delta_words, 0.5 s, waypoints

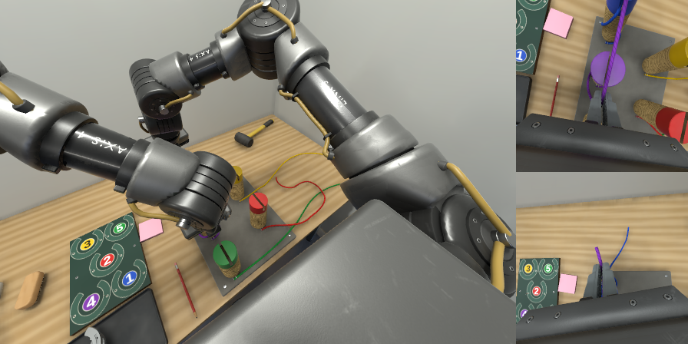R -296 394 431, -36 88 33, 68 0 73, 5. L -142 456 219, -22 93 31, 81 0 59, 5. Base. Camera 1428, 0 74 67, 100 0 0

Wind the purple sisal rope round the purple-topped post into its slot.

R right 1 down 21 tipaway 0 close 4 L right 1 down 20 open 1 B500500501
